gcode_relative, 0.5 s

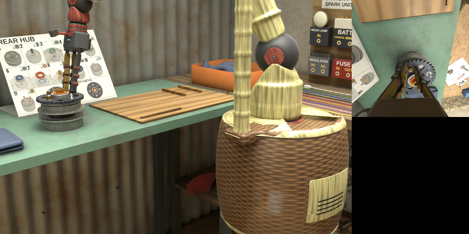R 530 445 964, -8 22 -97, -100 -4 7, 21. Base. Camera -975 1071 1306, 79 -55 -27, -57 -82 -1

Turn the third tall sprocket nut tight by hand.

G91 G1 X0.1 Y0.1 Z0.9 A0.1 B-9.0 C41.0 S21.3
